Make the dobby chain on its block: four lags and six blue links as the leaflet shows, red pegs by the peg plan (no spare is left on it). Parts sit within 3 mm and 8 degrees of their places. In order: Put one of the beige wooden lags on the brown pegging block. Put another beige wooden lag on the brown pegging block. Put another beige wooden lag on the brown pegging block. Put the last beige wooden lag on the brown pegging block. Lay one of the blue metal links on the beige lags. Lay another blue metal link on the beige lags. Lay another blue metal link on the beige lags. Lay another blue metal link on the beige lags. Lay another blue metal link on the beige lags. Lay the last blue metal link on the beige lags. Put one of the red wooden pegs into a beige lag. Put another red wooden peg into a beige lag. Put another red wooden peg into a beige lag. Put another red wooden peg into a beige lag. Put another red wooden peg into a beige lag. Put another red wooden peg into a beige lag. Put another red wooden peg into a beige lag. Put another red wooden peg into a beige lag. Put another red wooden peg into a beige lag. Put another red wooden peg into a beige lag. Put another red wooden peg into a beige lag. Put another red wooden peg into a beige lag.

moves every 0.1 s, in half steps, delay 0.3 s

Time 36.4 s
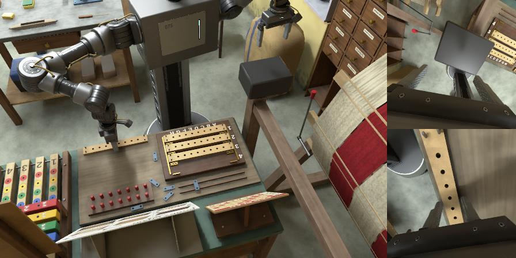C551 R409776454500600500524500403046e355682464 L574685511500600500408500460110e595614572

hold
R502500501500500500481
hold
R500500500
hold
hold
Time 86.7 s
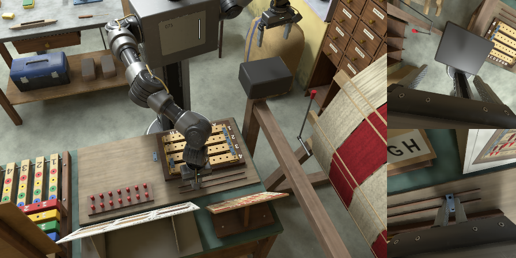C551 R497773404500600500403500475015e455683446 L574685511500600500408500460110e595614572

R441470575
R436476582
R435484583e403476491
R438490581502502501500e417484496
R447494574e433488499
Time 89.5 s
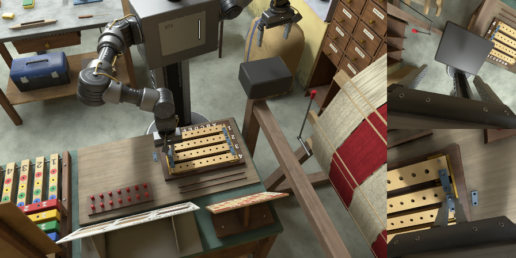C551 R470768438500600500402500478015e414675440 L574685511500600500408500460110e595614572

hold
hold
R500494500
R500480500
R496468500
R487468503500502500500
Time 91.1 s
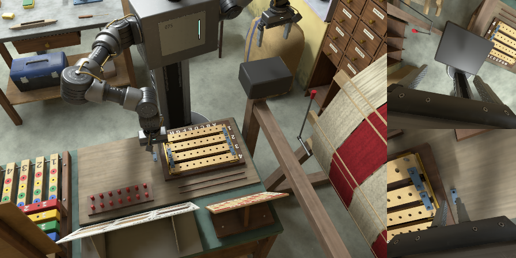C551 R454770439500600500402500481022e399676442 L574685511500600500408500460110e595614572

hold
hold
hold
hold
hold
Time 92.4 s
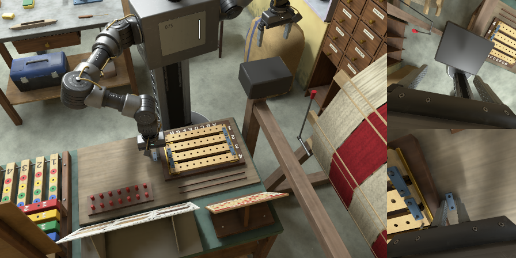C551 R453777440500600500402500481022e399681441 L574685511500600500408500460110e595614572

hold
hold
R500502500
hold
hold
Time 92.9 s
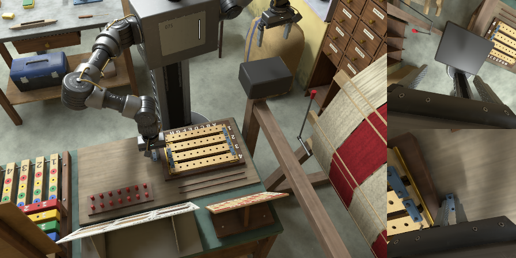C551 R453777440500600500402500481015e399681441 L574685511500600500408500460110e595614572

R500492500
R500482500
R500468500
R503462504
R512454511
R526452520502498501500
R542458533502496501500e538466497
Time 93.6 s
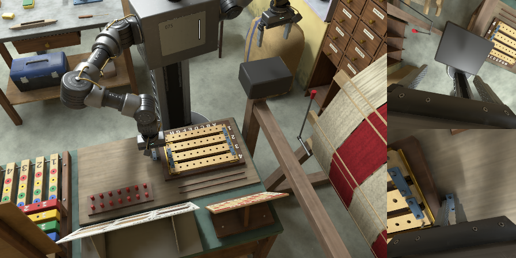C551 R453773440500600500402500481015e398678442 L574685511500600500408500460110e595614572

R552468540500494500500e554468496
R552482540e556482495
R544492534500496500500
R530502524
R519506516
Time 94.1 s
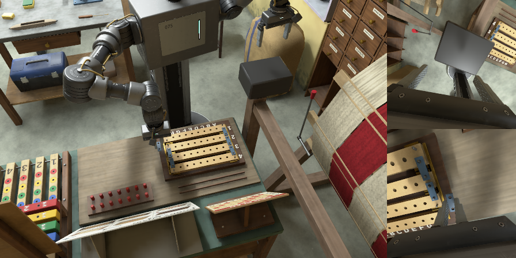C551 R461764446500600500402500478015e407671441 L574685511500600500408500460110e595614572

hold
hold
hold
hold
R500500500
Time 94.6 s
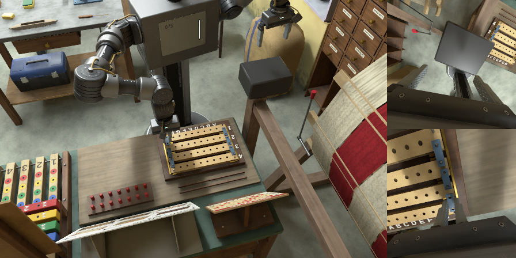C551 R467764451500600500403500477015e412671441 L574685511500600500408500460110e595614572

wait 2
R500502500
R500506500500498500500
R500512500
R500518500
R500518500
R500514500
R500508500
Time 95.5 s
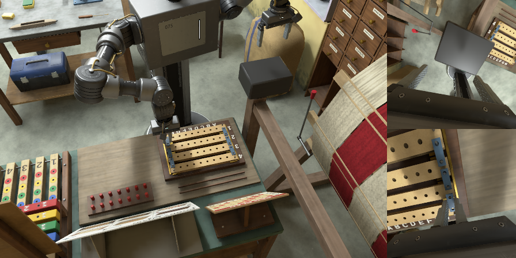C551 R467766451500600500403500476015e412673440 L574685511500600500408500460110e595614572

hold
hold
hold
R500500500500500500515
R500500500500500500507
hold
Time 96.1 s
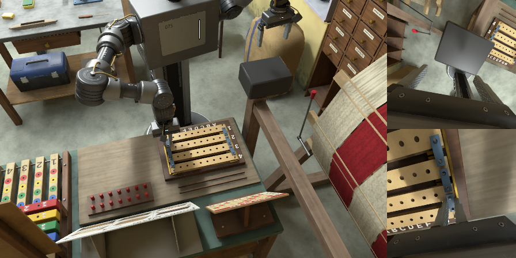C551 R467768451500600500403500476015e413675440 L574685511500600500408500460110e595614572

hold
hold
hold
hold
hold
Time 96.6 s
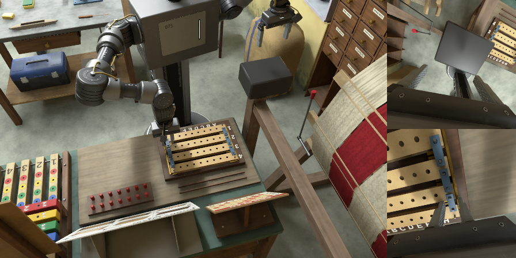C551 R467768451500600500403500476025e413675440 L574685511500600500408500460110e595614572

R500492500
R500478500
R498468495500506500500
R494468486500514500500e492470507
R486478470500530500500e486464509
R478490451500546500500e480476508
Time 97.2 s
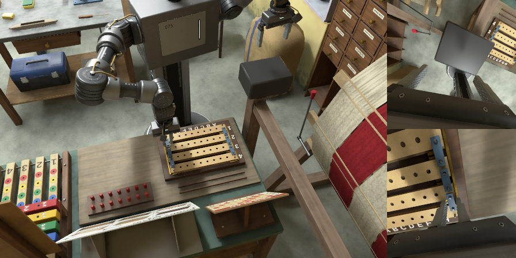C551 R467766451500600500403500477022e412672441 L574685511500600500408500460110e595614572

R472498436500558500503e470494505
R471504429500562500500
R471504429500564500500
R469504428500564500500
R470504431500564500500
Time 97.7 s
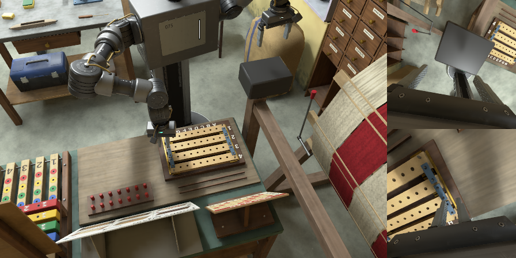C551 R463762440500600500401500510025e407668442 L574685511500600500408500460110e595614572

R470504431500564500500
R472504432499564502500
R471502429499564502500
R471504429497562501500e501508498
R472504432498562499500e504510497
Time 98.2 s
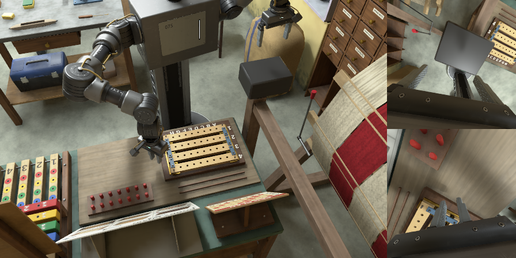C551 R456763423500600501420500560025e402672442 L574685511500600500408500460110e595614572

R476502438498556499500e508508497
R476502445500550500500
R483506458499538502500
R490510472499526502500
R494510486
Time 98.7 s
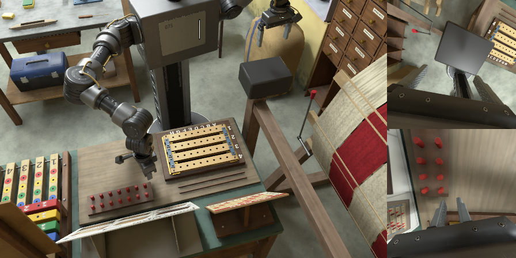C551 R449764406500600500460500592025e404675441 L574685511500600500408500460110e595615572

R496506494498506499500
hold
hold
hold
hold
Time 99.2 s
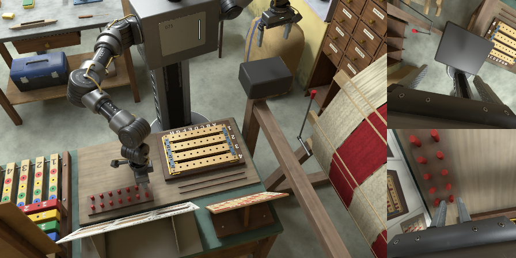C551 R447766401500600500476500597025e405677441 L574685511500600500408500460110e594615572

R500506500
R497512501
R497522501
R500528500
R500526500
R500516500
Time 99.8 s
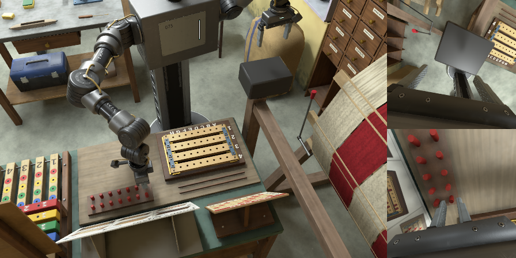C551 R447767401500600500476500597025e405678441 L574685511500600500408500460110e594615572

R500508500
hold
hold
R500498500500500500482
hold
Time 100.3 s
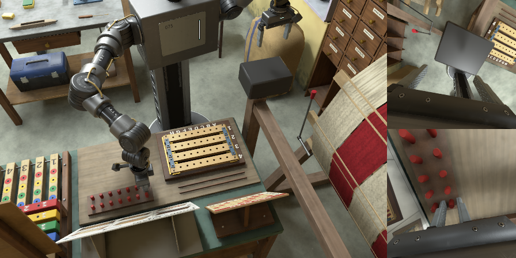C551 R447772401500600500476500597025e405680440 L574685511500600500408500460110e594615572

hold
hold
hold
hold
hold
hold
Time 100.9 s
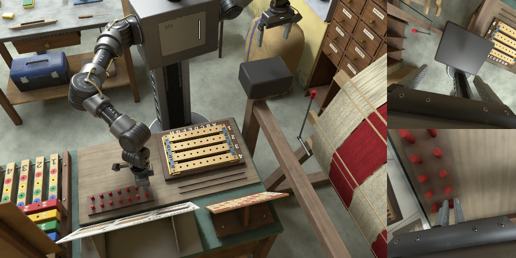C551 R447772401500600500476500597012e405680440 L574685511500600500408500460110e594615572

R500484500
R501468503
R509458509
R519462521
R541468539e511476501
R558476557e521466502
R570478570e529468501
R574478574e536474500
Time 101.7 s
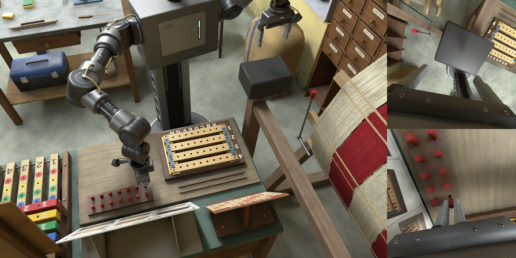C551 R451764405500600499476501597012e405675441 L574685511500600500408500460110e594614572

R573480573502502501500e538480499
R570484570e546472501
R563490561e546474503
R556496553501500498500e539484502
R546502546
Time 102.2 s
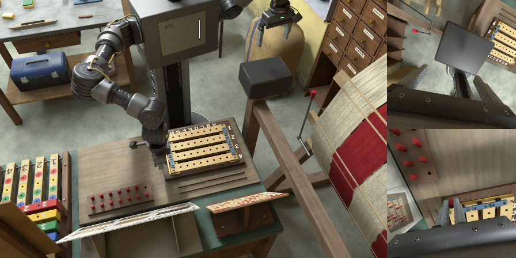C551 R466760420499600500476500597012e414669441 L574685511500600500408500460110e595614572

R537504537
R525510526
R514512516
R507510508
hold
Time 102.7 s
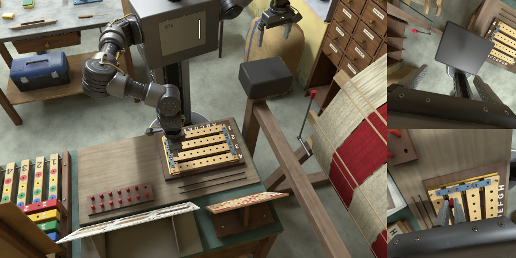C551 R478759433500600500477500597012e422667441 L574685511500600500408500460110e595614572

hold
hold
hold
R498506499
R497514501
R497522501
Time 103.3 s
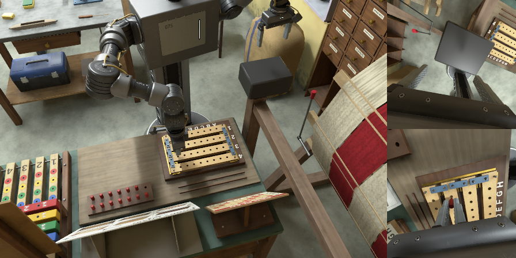C551 R479761434500600500477500597012e423668441 L574685511500600500408500460110e595614572

R498526499
R500524500
R500520500
hold
hold
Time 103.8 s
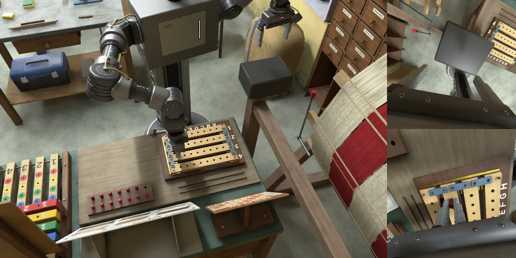C551 R479766434500600500477500597012e423672441 L574685511500600500408500460110e595614572

hold
hold
R500502500500500500515
R500502500500500500513
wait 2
R500496500
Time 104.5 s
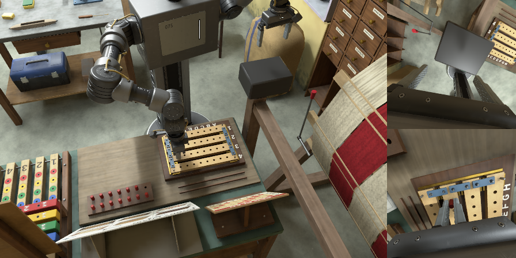C551 R479767434500600500477500597013e423672440 L574685511500600500408500460110e595614572

R499488502
R499478502
R500472500
R496468494
R489470483
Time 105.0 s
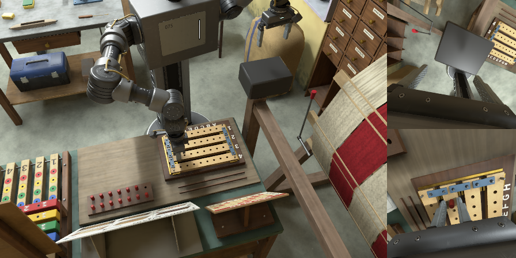C551 R479765434500600500477500597025e423671441 L574685511500600500408500460110e595614572

R474480464
R457494440
R442506421e470500501
R435514408
R434514405
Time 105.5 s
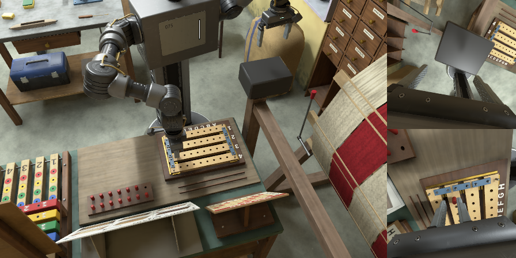C551 R476759429500600500477500597025e419668441 L574685511500600500408500460110e595614572

R433514407
R436512414499498502500
R445510423
R453510433
R463508445498500499500
